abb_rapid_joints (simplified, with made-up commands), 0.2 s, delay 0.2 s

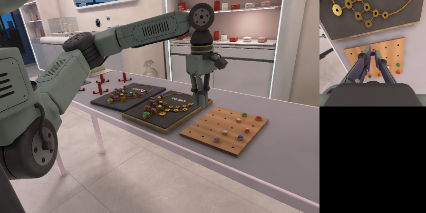R joints -20 106 78 97 72 100 44, 652 -260 80, -1 0 -100, 83 -56 0, 11. Torso joints 578. Base. Camera 23 -373 346, 85 35 -40, 35 -93 -9
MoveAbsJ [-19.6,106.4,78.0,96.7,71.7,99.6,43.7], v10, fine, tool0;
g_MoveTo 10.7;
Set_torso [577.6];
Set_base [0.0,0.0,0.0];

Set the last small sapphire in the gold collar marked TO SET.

MoveAbsJ [-23.1,105.1,79.3,88.7,74.9,100.8,55.7], v200, fine, tool0;
g_MoveTo 0.0;
Set_base [0.0,0.1,0.0];
